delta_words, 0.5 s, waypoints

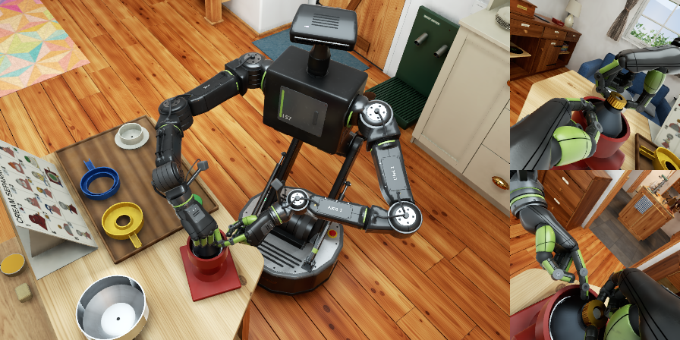R -101 1023 618, -1 100 1, 75 1 -66, 18, tips 16 23 106, 17 68 108, 7 43 73, -10 40 65, -21 39 59. L -44 1059 669, -88 42 22, 25 3 97, 0, tips 32 -78 95, 29 -110 121, 6 -40 64, -10 -37 59, -22 -38 54. Base. Camera 1965, 3 76 65, 100 -3 0

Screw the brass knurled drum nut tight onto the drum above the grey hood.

R left 2 down 2 away 2 cw 50 close 16t501508498i501491497m500500494r500500496l501500496 L left 4 down 6 away 5 tipaway 1 cw 2 tipright 1t501500500i496513504m500500500r500500500l500501500 B500500500
